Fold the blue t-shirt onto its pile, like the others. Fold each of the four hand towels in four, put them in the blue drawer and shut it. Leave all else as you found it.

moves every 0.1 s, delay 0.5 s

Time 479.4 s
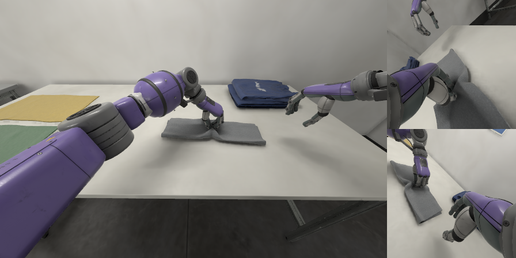C540 R586561337494599513459486590044t515517624i521576625m504576626r487576622e624526240 L520588357501600507400501509003t517459622i521442625m504441625r488446621e455543299 E500540

L501497500499501500500t499508502i500496501m500497501r500493500
Lt499513502i500491501m500492501r500491500
L501498500t499505501i500497500m500498500r500497500
L500498500t500508500i500493500m500493500r500493500
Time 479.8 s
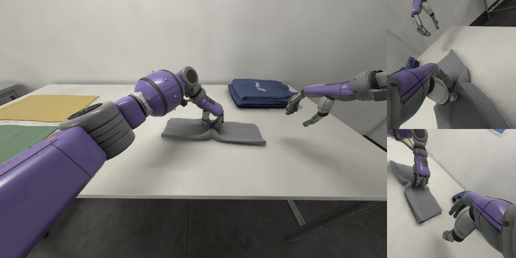C540 R586561337494599513459486590044t515517624i521576625m504576626r487576622e624526240 L520588357501600506401501510004t516461623i521442625m504441625r488445621e456542299 E500540

L500498500t500500499i501500500m500500499r500499500
L500498500t500505500i500495500m500495500r500494500
Lt500501500i500499500m500499500r500499500
L500499500t500507500i500493500m500493500r500493500
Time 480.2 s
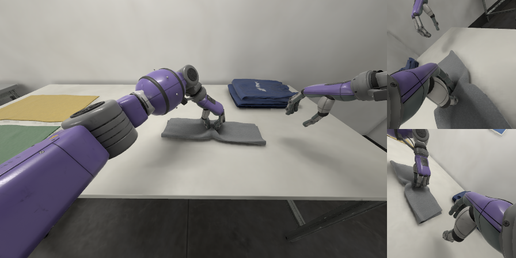C540 R586561337494599513459486590044t515517624i521576625m504576626r487576622e624526240 L520587357501600505401501511023t515473625i521434626m504434626r488434621e457542299 E500540

L500499500t500501500i500498500m500498500r500499500
L500498500t500506500i500494500m500493500r500494500
Lt500501500i500499500m500498500r500499500
L500499500t500507500i500493500m500493500r500493500
